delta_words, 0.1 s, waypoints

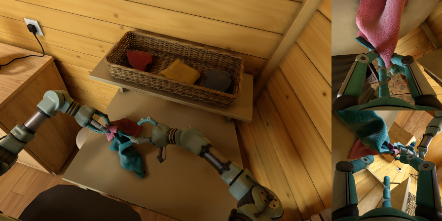R -59 702 421, -81 48 33, -47 -88 12, 65, tips 0 -40 146, 35 20 146, -35 20 146. L -195 743 467, 82 54 -18, 27 -10 96, 5, tips 0 6 147, 11 -8 147, 3 -12 143. Base. Camera 874, 6 79 61, 100 -7 0

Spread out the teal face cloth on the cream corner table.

R left 4 up 5 away 1 tipnear 5 cw 5t500500500i500500500m500500500 L right 1 tipaway 0 open 45t500464471i460524459m527530464 B500500500
